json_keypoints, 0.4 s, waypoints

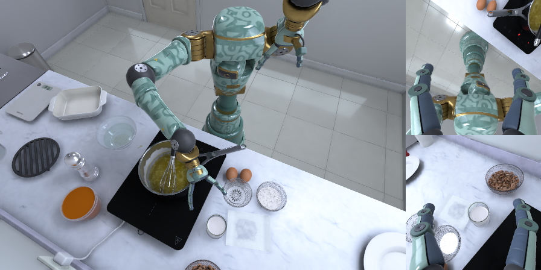R 600 -164 218, 80 31 -52, 28 -95 -14, 83, tips 0 -50 96, 0 49 97. L 358 29 453, 0 0 -100, 0 -100 0, 83, tips 0 50 96, 0 -49 97. Camera 753 -183 800, -53 3 -85, 8 100 -1
{"right": {"points": [503.9, -201.9, 279.7, 584.8, -115.3, 224.8, 614.2, -213.2, 210.6], "thumb": [0.0, -49.5, 96.4], "index": [0.0, 49.1, 96.8]}, "left": {"points": [357.7, 28.6, 573.3, 357.5, -22.8, 453.3, 357.5, 80.4, 453.4], "thumb": [0.0, 49.7, 96.4], "index": [0.0, -49.3, 96.7]}}

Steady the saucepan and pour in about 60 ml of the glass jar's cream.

{"right": {"points": [500.7, -170.4, 296.0, 572.7, -101.9, 211.2, 591.9, -203.3, 208.4], "index": [0.0, 49.0, 96.9]}, "left": {"points": [357.5, 28.8, 573.5, 357.4, -22.8, 453.4, 357.4, 80.4, 453.5]}}
